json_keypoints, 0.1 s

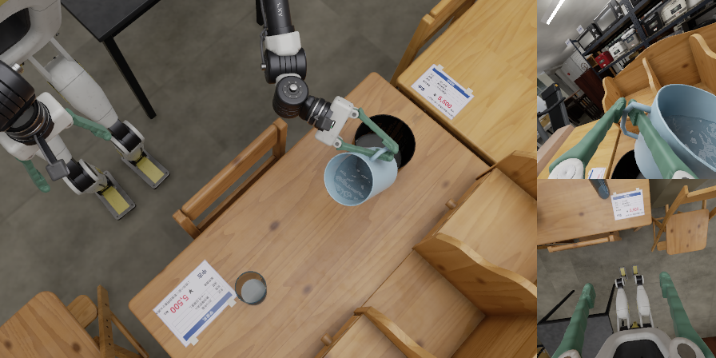R 434 -23 500, 0 0 -100, 0 -100 0, 124. L 819 465 336, 95 29 -10, 15 -73 -67, 3. Camera 882 36 1278, -21 20 -96, 70 71 -1
{"right": {"points": [434.0, -22.8, 619.5, 433.9, 49.0, 499.4, 433.8, -95.0, 499.6]}, "left": {"points": [704.8, 430.1, 348.3, 820.9, 456.0, 328.6, 817.4, 473.0, 344.3]}}

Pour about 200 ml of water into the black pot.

{"right": {"points": [433.1, -23.3, 619.7, 433.1, 48.6, 499.6, 433.0, -95.4, 499.7]}, "left": {"points": [709.7, 383.7, 348.4, 826.5, 406.3, 329.3, 824.0, 421.4, 342.7]}}
